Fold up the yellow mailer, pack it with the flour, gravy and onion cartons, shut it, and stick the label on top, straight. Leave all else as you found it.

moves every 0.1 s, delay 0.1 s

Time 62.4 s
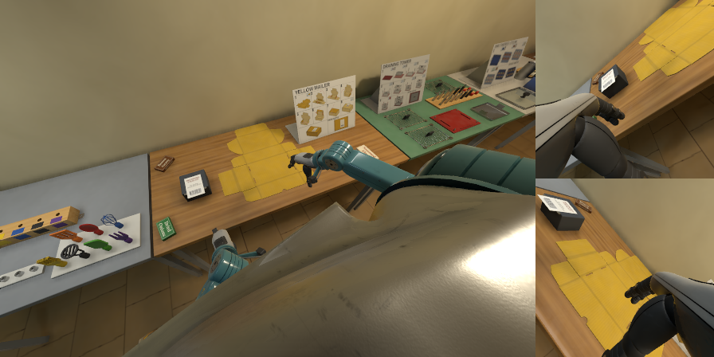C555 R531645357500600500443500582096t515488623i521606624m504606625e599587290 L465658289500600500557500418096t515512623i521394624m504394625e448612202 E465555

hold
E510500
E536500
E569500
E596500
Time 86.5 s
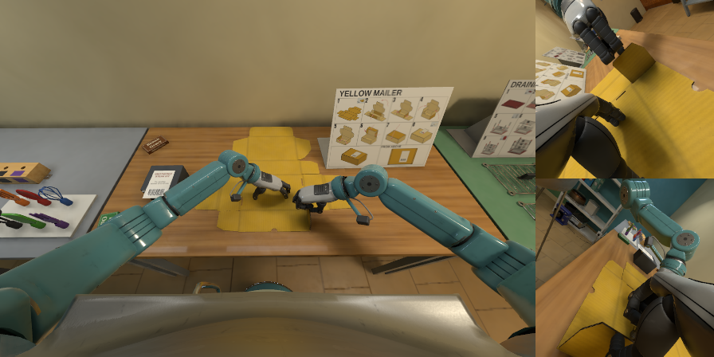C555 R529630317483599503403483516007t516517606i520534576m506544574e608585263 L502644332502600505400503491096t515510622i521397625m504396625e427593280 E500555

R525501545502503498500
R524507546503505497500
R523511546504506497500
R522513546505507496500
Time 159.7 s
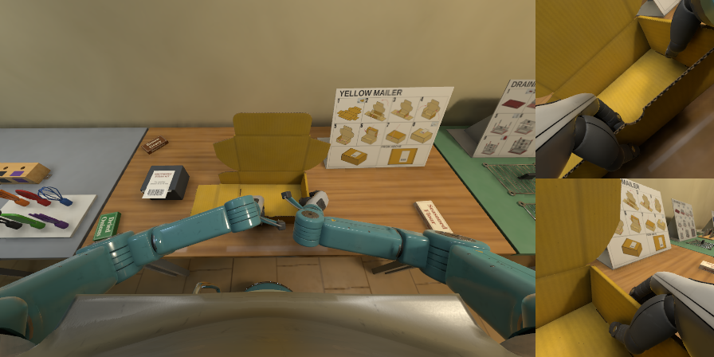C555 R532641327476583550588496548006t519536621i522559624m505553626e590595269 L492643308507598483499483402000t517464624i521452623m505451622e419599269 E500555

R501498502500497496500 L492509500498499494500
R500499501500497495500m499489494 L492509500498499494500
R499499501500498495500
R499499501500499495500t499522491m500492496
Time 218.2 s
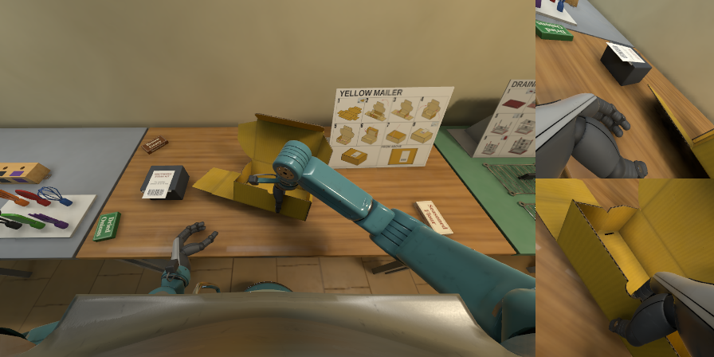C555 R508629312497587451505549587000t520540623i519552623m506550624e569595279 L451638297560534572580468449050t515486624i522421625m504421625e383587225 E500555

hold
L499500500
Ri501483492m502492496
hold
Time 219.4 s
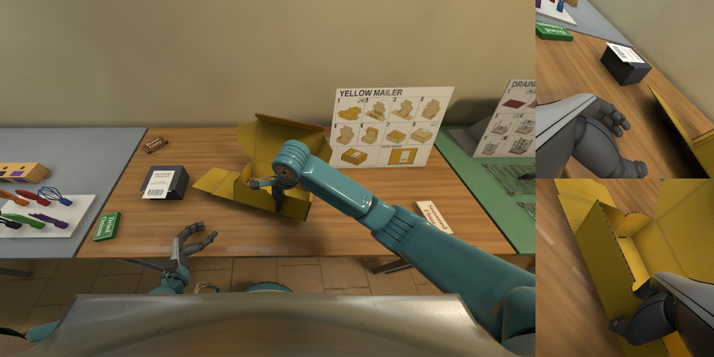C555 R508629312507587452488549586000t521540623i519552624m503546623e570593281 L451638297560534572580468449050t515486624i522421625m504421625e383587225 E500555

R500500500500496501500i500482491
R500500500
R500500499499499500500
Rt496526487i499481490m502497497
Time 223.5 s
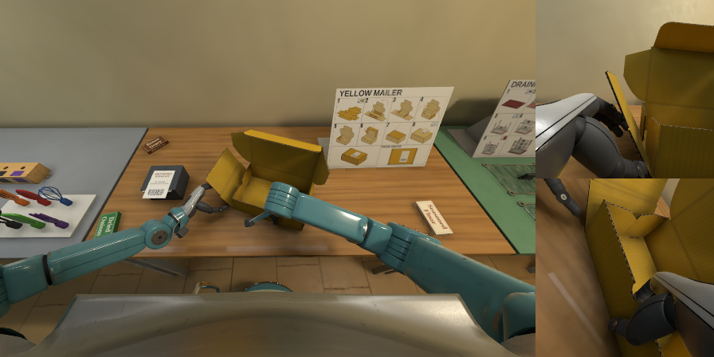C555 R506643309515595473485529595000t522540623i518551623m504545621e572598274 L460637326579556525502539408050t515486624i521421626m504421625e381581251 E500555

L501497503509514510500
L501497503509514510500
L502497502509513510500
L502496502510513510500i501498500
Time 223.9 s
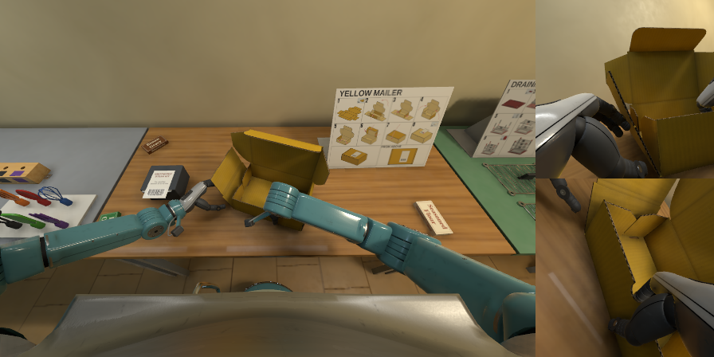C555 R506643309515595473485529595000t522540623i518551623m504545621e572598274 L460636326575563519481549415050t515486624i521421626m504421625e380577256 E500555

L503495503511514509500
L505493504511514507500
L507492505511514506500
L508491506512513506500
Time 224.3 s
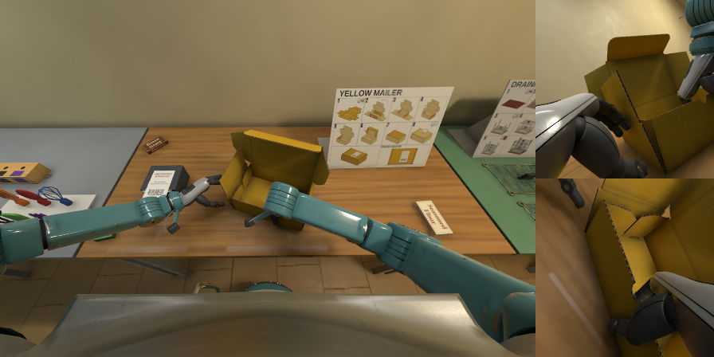C555 R506643309515595473485529595000t522540623i518551623m504545621e571598274 L462634327570569515459557429050t515486624i521421626m504421625e380572263 E500555

L508490506512513506500
L508490506512514506500
L508490506512514505500i500499499
L510491505511513504500
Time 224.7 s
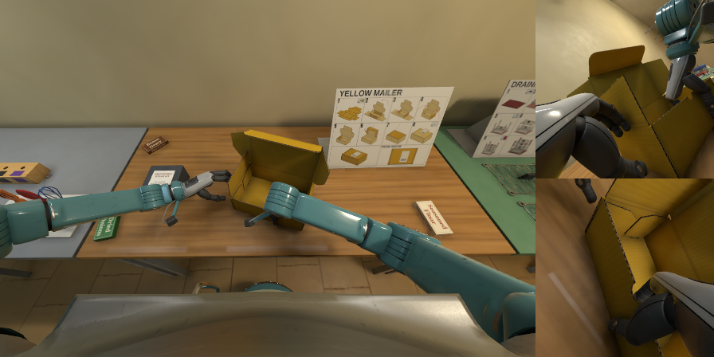C555 R506643309515595473485529595000t522540623i518551623m504545621e572598274 L464629330566573515439564453048t515486624i521425625m504421625e382567271 E500555

L508494503507508503500i501494500
Li502490501
R502510498 Li502488502
L505499499500501499500i502487502
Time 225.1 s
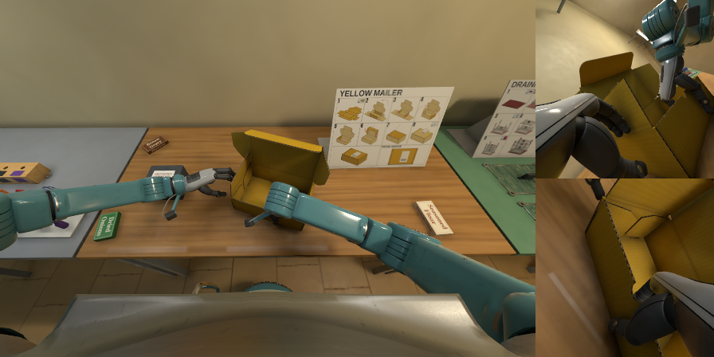C555 R506643309515595473485529595000t522540623i518551623m504545621e572598274 L465628331565575515434565461046t515486624i520427624m504421625e383565274 E500555

Li502486502
L506498499500502499500i503486501
L510498501502508500500i503486501
L515498504505515501500i503485500e517494524
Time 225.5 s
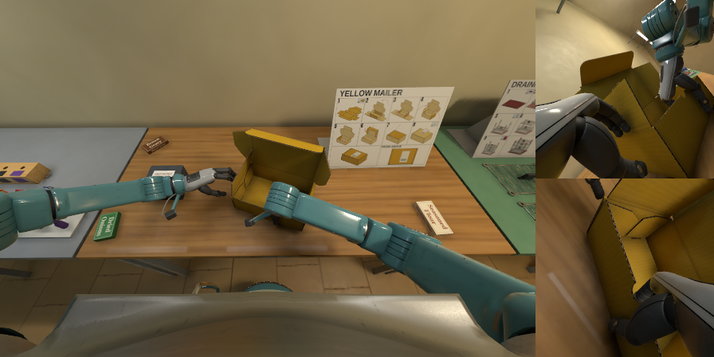C555 R506643309515595473485529595000t521540623i517551623m504545621e572598274 L466628332565575514433565465048t515486624i520425625m504421625e384565275 E500555

Re502500500 L518498505506518502500
L518500505505519502500i504485500
L515502506505519504500
L513501507506518504500i502497500
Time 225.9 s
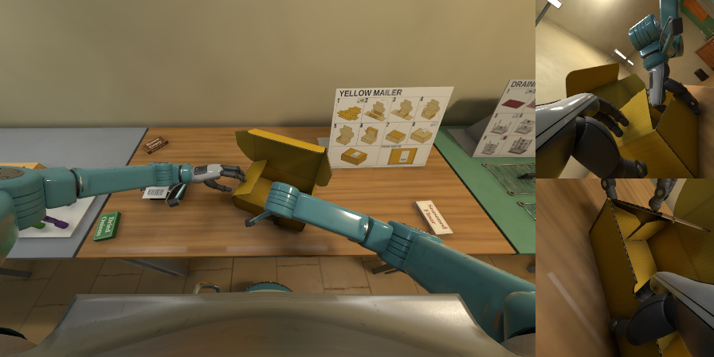C555 R506643309515595473485529595000t521540623i517551623m504545621e572598275 L471627334566575505426565486055t515486624i523411625m504421625e391563284 E500555

L513501508506517503500i501502501
L514502508506518503500i500505501
L514503508506518504500i498508500m501497501
L514502507506516505500i497508500m501496502
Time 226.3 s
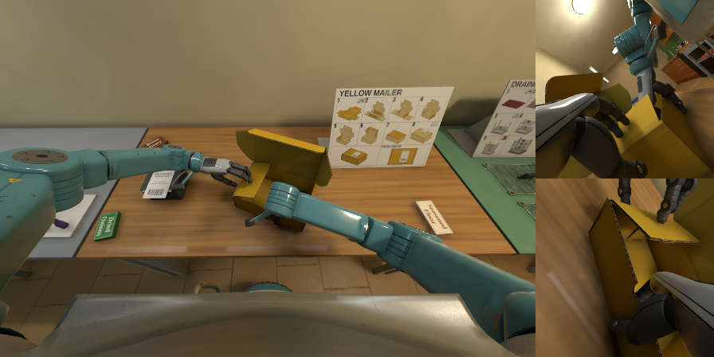C555 R506643309515595473485529595000t521540623i517551623m504545621e572598275 L476627337561579494423561516052t515486624i523414626m504423624e407563295 E500555

L512504504505512509500i498506499
L510506502506507514500m500497502
L507508500506503517500i500502500
L505508499506500518500
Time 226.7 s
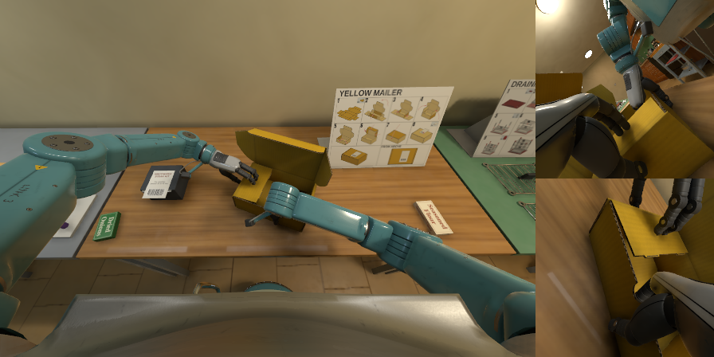C555 R506643309515595473485529595000t521540623i517551623m504545621e572598275 L480628338548587494417548530051t515486624i521420625m505419626e413560299 E500555

L505509499507500518500m500501500
L504510500507500518500
L504511499506500517500m500502499
L504512499506500517500e514481507
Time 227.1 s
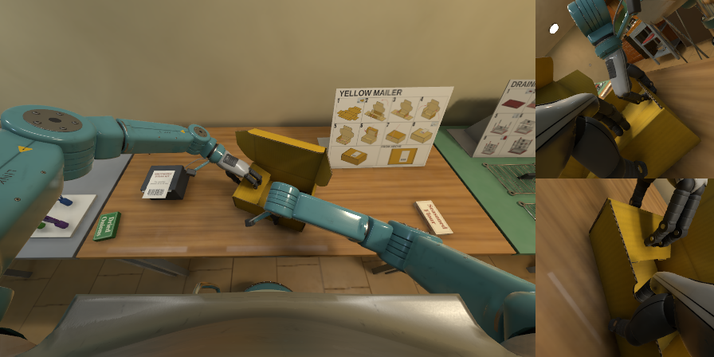C555 R506643309515595473485529595000t521540623i517551623m504545621e572598275 L481632337524597502408522533051t515486624i521421625m504419626e414550302 E500555

L503515499506500518500e517486507
L503516500506500517500m499501499e519490506
L502511500504500511500
L500504501
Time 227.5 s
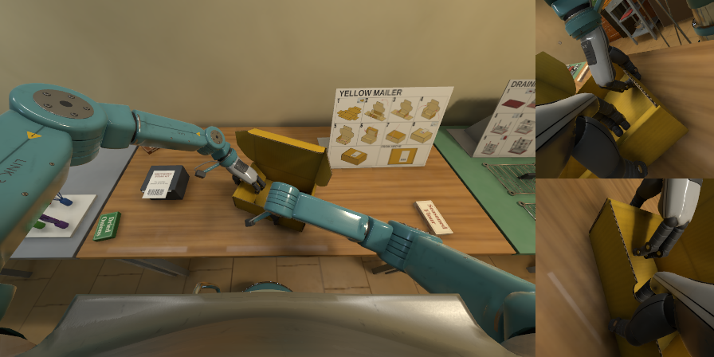C555 R506643309515595473485529595000t521540623i517551623m504545621e572598275 L481638337500599511406496534050t515486624i521421625m504421625e420544305 E500555

hold
Li499501500
Lt500497500m500502501
R500508498 L499502502t500495500i500501500m501504501
R500507498 L498502502499500500500i501500500m501499500e498506499
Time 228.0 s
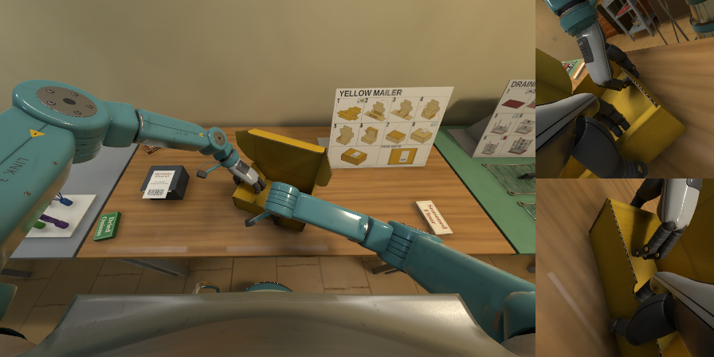C555 R506643309515595473485529595000t521540623i517551623m504545621e572598275 L481638337498599511406495534049t515485624i521421625m504421625e422543305 E500555

L498502502498501500500t500496500e497508498
L498502502t500496500e498508499
L498502502498500500500e499506499
L498502503498500500500t500497500e502505500
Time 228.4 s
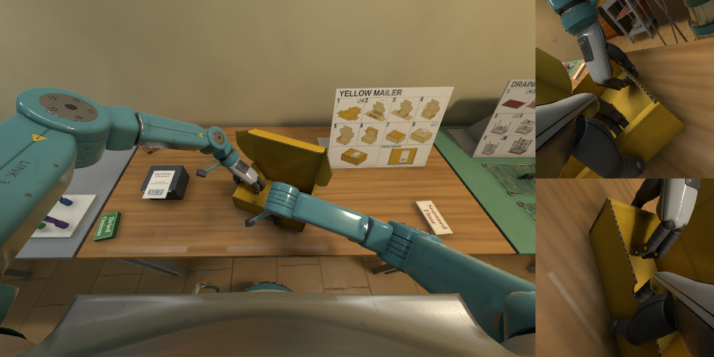C555 R506643309515595473485529595000t522540623i517551623m504545621e572598275 L481639337499600509406495535045t515480624i522420625m504420625e421546305 E500555

L498503503t500496499i499504499m500502500e502504500
L498502502499501500500t500496499i499505499e502503500
L498502502498501500500t500496499i499505500m500503500e503503500
L498502502
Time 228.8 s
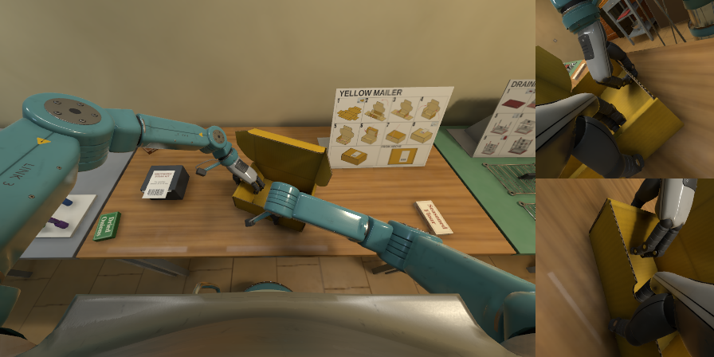C555 R506643309515595473485529595000t522540623i517551623m504545621e572598275 L480639338499600507406496535041t516476624i521421625m505421625e422547304 E500555

L498502502499500500500i500504500
L498502502498500499500t500498500i500504500m500502500
L498502503t500498500
L498502503499501500500t500498500i500504500m500502500
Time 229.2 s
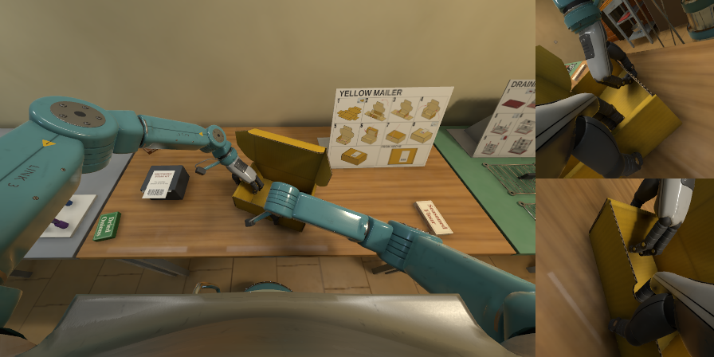C555 R506643309515595473485529595000t522540623i517551623m504545621e572598275 L479640338500600505407498536037t516474623i521423625m505422625e422549304 E500555

R500507497501500499500 L498502503499501500500t500498500i500504499m500502500
R500507497502500499500 L498502502498501500500t500498500i500504499m500502500
R500507497501500499500 L498502502498500500500t500498500i500504500m500502500
L498501502i500504500m500502500
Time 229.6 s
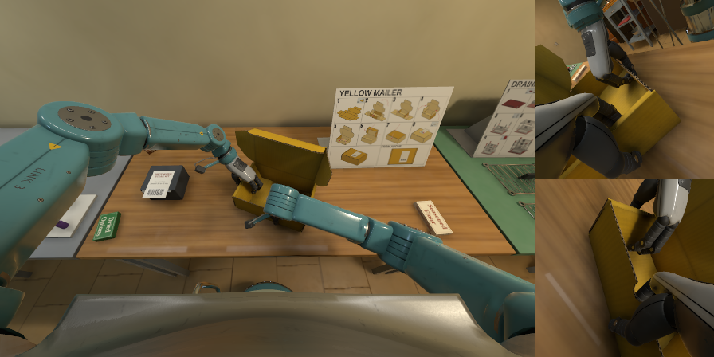C555 R506643309516596476485527595000t521540623i517551623m504545621e572598275 L479640339500600502407499537033t516472623i521425625m505424625e424551304 E500555

Lt500499500m500502500
L499501501t500497500i500505500m500503500
R500500501500500500500 L500500500t500496499i500506499
Lt500495499i500507499m500504499
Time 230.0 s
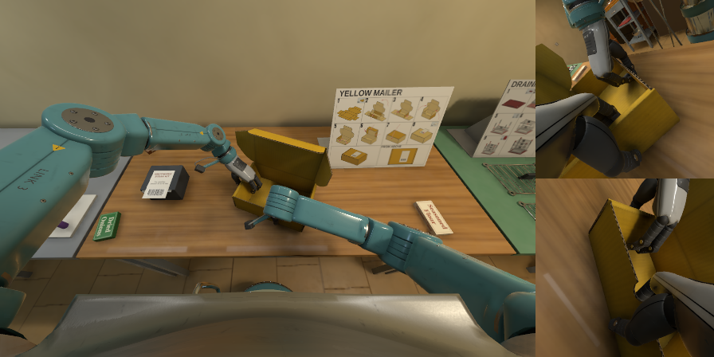C555 R506643309516596476486526595000t522540623i517551623m504545621e572598274 L478641339500600501407499537029t516470623i521426626m505426625e424551304 E500555

Lt500494498i499507498m500504499
L500500500t500492498
Lt501491498i500506499
Lt501491498i500507499m500503500
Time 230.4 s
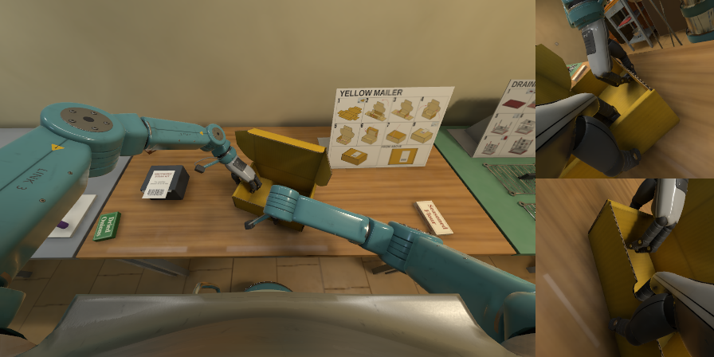C555 R506643309515596477485526596000t522541623i517552623m504545622e572598274 L478641339500600502407499537025t516469623i521429625m505429625e424551304 E500555

R500503499 Lt501489497i500508499m500504499
R501506498499500499500 L500501501499501500500t501488496i500509498
R501508497498500499500 L499501502498501500500t501486496i500509498m500505499
R501508497 Lt501486496i499510498
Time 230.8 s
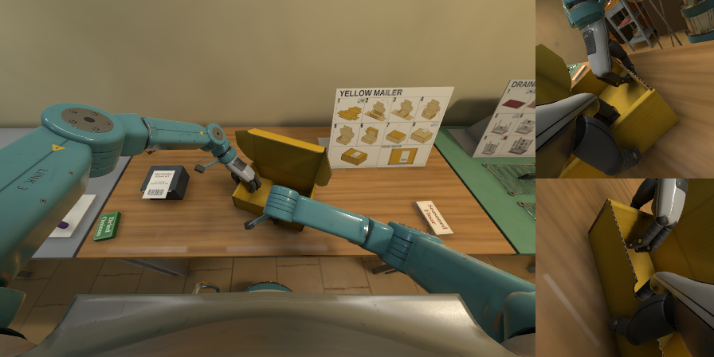C555 R506643309516596477486526596000t522541623i517552623m504545622e572598274 L478641339500600501407499537023t516468623i521430625m505430625e424551304 E500555

L498500502t501485496
Lt501484495i499512497m500506498
L497500502t501483494i500514496m500507498
hold
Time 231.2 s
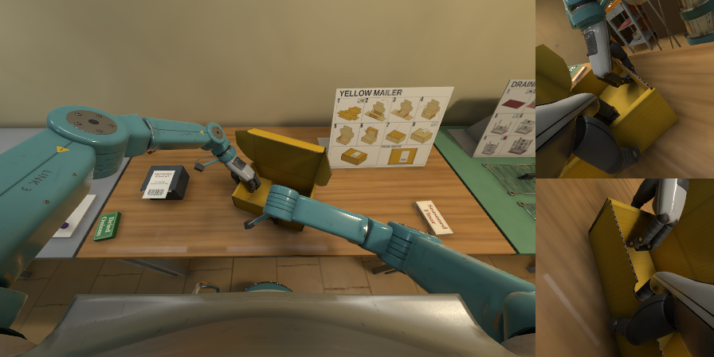C555 R506643309516596476486526595000t522541623i517551623m504545622e572598274 L478641339500600500407500538022t516466623i521430625m505430625e425552304 E500555

Lt501482494i500515496m500508498
hold
Lt501481493i499516496
Lt501480492i499517495m500509497
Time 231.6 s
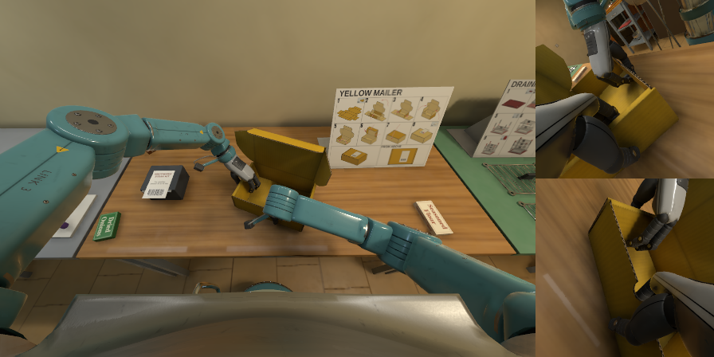C555 R506643309516596476486526595000t522541623i517551623m504545622e572598274 L478641340500600500407500538020t516466623i522430625m505430625e425552304 E500555

Lt502478491i499518495m500510497
hold
Lt502477490i499517495
L501499501t502477490i499516495m500507498
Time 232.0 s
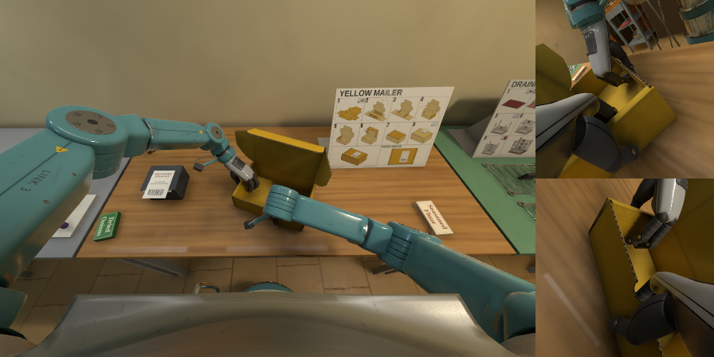C555 R506643309516596476486526595000t522541623i517551623m504545622e572598274 L477641340500600500407500538013t516463623i521435625m505434624e425552304 E500555

Lt502476489i499516495m500507498
L503498499t503477489m500506498
Li499514495
Lt503476489m500506499
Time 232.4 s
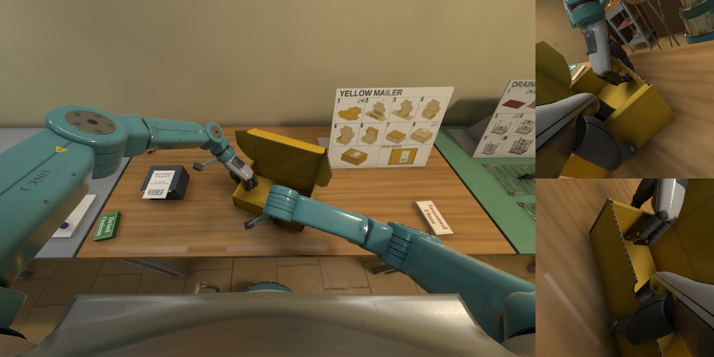C555 R506643309516596476486526595000t522540623i517551623m504545621e572598274 L477641340500600500407500537004t516459622i521440624m505439623e425552304 E500555

Lm500506498
Lt503475488i499514494
Lm500506497
L503499499499500499500t502480491i500512496m500505498
L502500500498500496500t501485494i501508498m500503499
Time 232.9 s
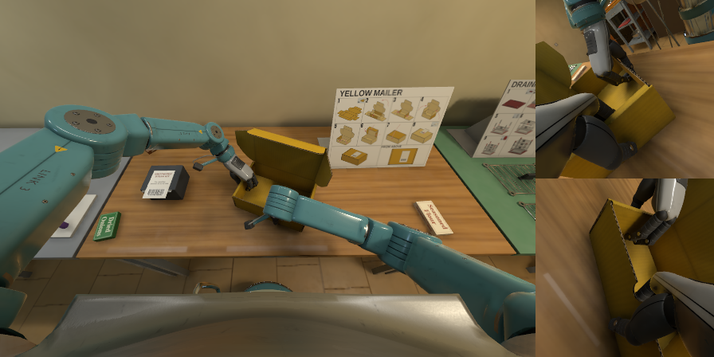C555 R506643309516596476486526595000t522540623i517551623m504545621e572598274 L477640340500600500407500538004t516459622i520440624m504440624e425552304 E500555

L502502500497500493500t501488495i500506498m500502499
L501502500497500492500t501491497i500504499m500501500
L501502499497500492500t500492498i500503499
L501503500496500492500t500494498i500502499m500501499
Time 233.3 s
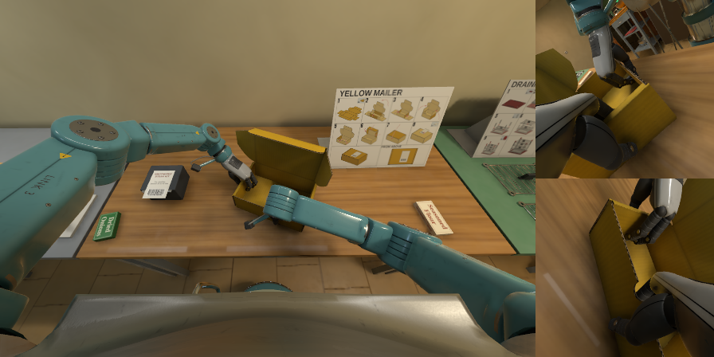C555 R506643309516596476486526595000t522541623i517551623m504545622e572598274 L477641340510599496408511537005t516460623i521440625m504439624e424557303 E500555

L501504500496501492500t500494498i500501499
L501505499497501492500t500495498m500501499
L502505499497500493500t500496499
L502504499498500495500i500501500m500501500
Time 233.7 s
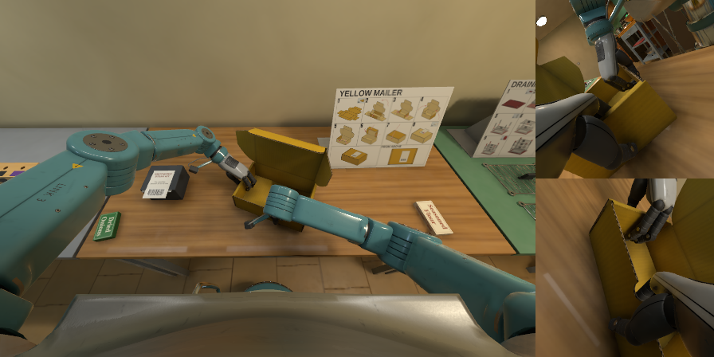C555 R506643309516596476486526595000t522541623i517551623m504545622e572598274 L477642340520598492409521537006t516460623i521439624m504439624e425562302 E500555

hold
hold
hold
R501504497 L503502497499499500500
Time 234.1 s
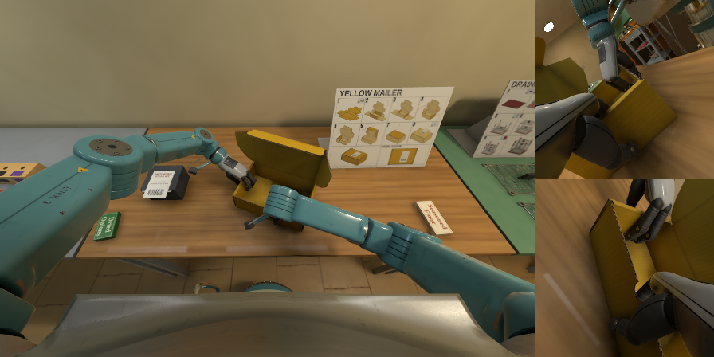C555 R506643309516596476486526595000t522541623i517551623m504545622e572598275 L477642340523597491410524536007t516461623i521439624m504439624e427564301 E500555

R501502497t497524489i502487494m501498499 L502501495499498500500t501490496i500504499m500502499
R501501498t497522490i503488495 L498501492500495500500t502484494i499507498m500504498
Rt497520491m500499500 L493501488500492500500i499507498m500505498
Rt496520491i502490495 L488501484499489500500t503484494i499508498m501506498
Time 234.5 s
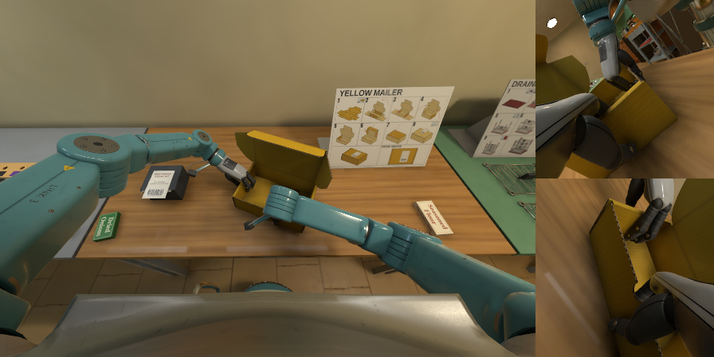C555 R506643308516596475486527595000t523540623i520552624m505545622e572598274 L476642339523597493408524531005t514459623i521440624m504439624e422562300 E500555

Rt494520491i499490495 L487501482499486500500m501506497
Rt494519492i499491496 L487500481499485500500
L488500479499486499500i500508497m500507497
Ri499492497 L490500481500487499500
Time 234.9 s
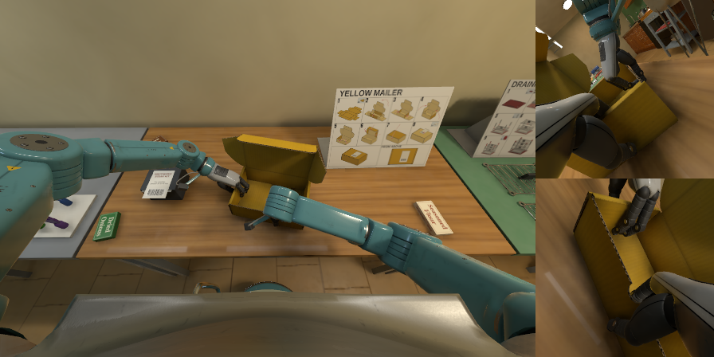C555 R506643307516596475486527595000t523538624i521551623m504546622e572598274 L470642331524597498403524510005t514459623i521440625m505439624e402557294 E500555

Rt495519492 L493500483500489499500
Ri499493497 L496500487499492499500
R501502501 L498500491499495500500
R500506501
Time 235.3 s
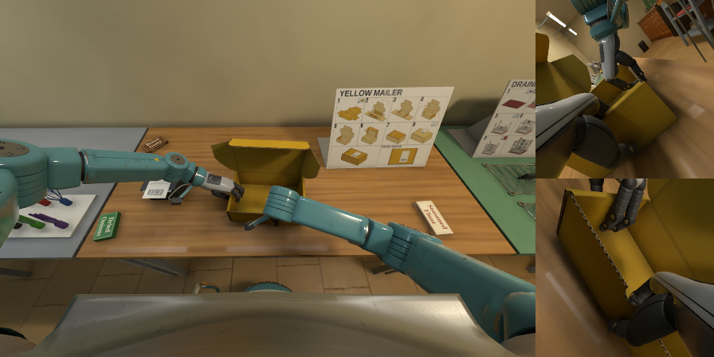C555 R506643307516596475485527595000t521538624i520551623m504547623e572598274 L467642327524597501403524498005t514459623i521440625m504439624e395555290 E500555

R500510501
R501510501t498520492i500495498m501497498 Lt505484494i500507498
Rt497520492i500493497m501498499 L501501498
hold
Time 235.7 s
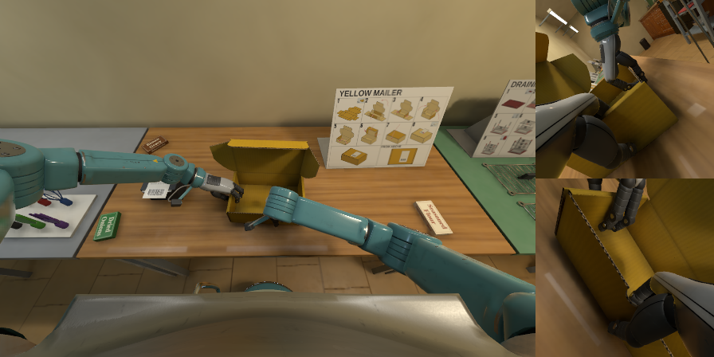C555 R506644308516596476485527595000t520537624i520550623m505547623e572598274 L467642327524597501403524497005t514459623i521440625m504439624e395555290 E500555

hold
R502510501t499528487i500488494m500495497 L500501498t502492497i500504499m500504498
R502512501t500530486i500487494 L499500498t500501500i499500500m500501500
Rm500495497 L499498498i500499500m500499500
L499494498t500502500i500499500m500499500
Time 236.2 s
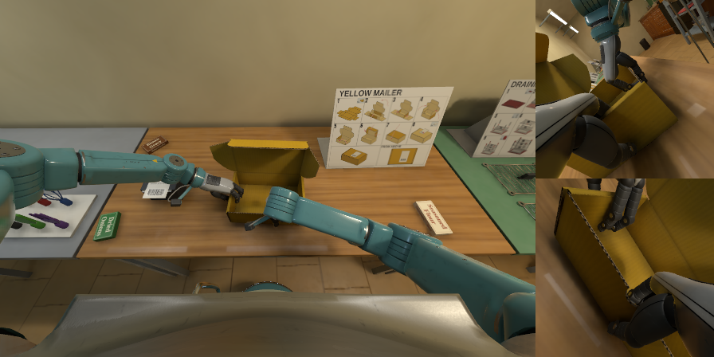C555 R506644308515596476485526595000t520537624i520549623m505546622e572598274 L467641326524597501403524497007t514461623i521439625m504438625e394555290 E500555

L499486497t501502500i500498500m500498500
R503511501 L499477496t500503500i500498500m500498500
L498471495t500512501i500491500m500490500
L496469495499499499500t500518501i500486500m500485500
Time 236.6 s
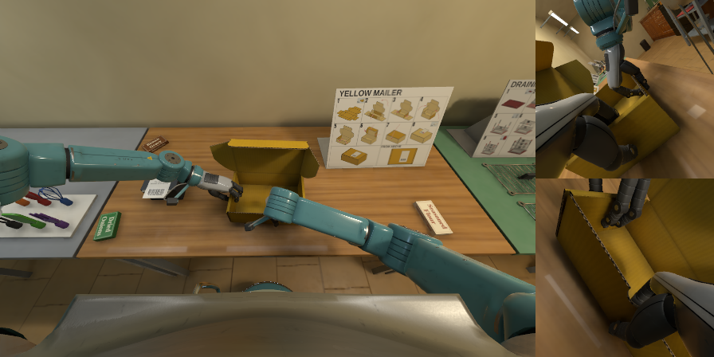C555 R506644308515596476485526595000t518537624i517549622m505547622e572598274 L467636325524597501403524497011t514463623i521437625m504435625e392550290 E500555

L493471497496496497500t501520501i500485500m500485500
L490477500493492494500i500491500m500492500
L489486504490489492500m500499500
L489493505489487491500
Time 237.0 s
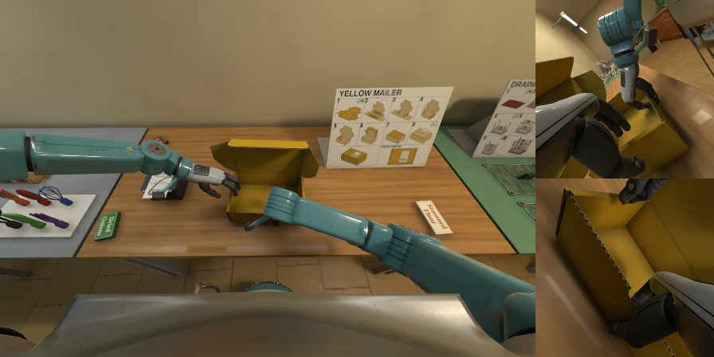C555 R506644308515596476485526595000t518537624i517548622m505547622e572598274 L464623323528596498404528490047t515483624i521421625m504419625e386542285 E500555

L489497506488486491500
L489498506489486491500t500501500
L488498506489486491500
L488498506489486491500
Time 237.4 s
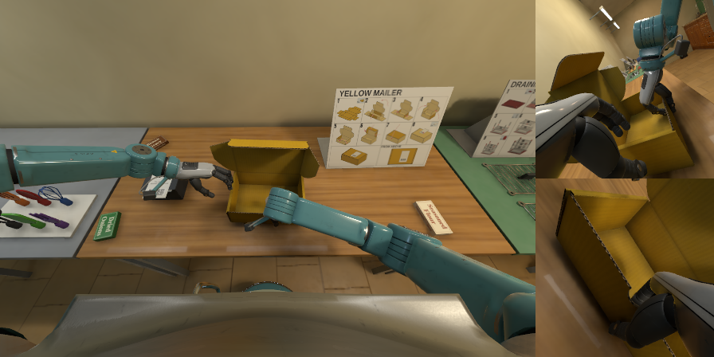C555 R506644308515596477485525595000t518537624i517548622m505547622e572599274 L459620324543589489415537464049t515485624i521421625m504421625e380547278 E500555

L489498507489487491500
L489498506489487491500
L489498505489486491500
L489498506489486491500
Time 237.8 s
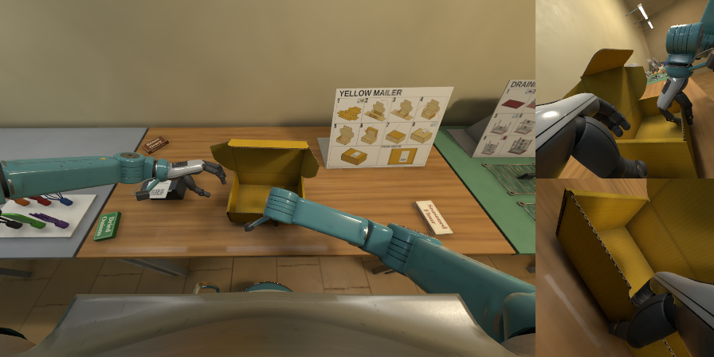C555 R506644308515596477485525595000t518537624i517548622m505547622e572599274 L455619326557581485429540442050t515486624i521421625m504421625e377550273 E500555

L489498506489486491500
L490498507489486491500
L492498508489486491500
L493497510489487491500
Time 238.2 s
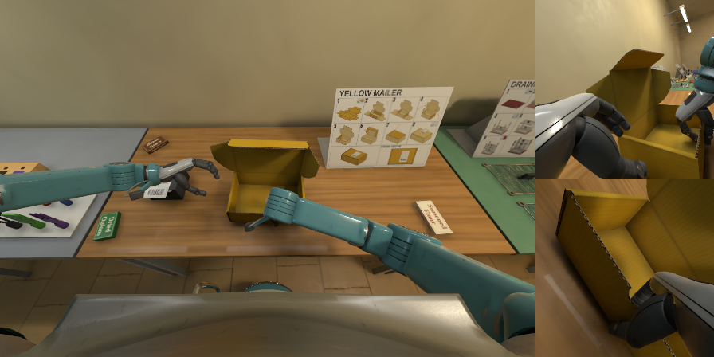C555 R506644308515596477485525596000t518537624i517548622m505547622e572599274 L452617328569571486446538425050t515486624i521421625m504421625e375552270 E500555

L494497512489487491500
L495497513489486491500
L497496514489486491500
L499496516489486491500
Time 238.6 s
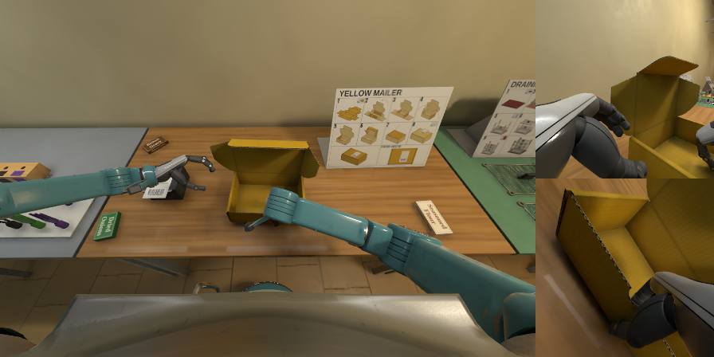C555 R506644308515596477485525595000t518537624i517548622m505547622e572599274 L449615333581557491470529409050t515486624i521421625m504421625e374554267 E500555

L500496517489486491500
L500496517489486491500
L500496518489486491500
L501496517489486491500
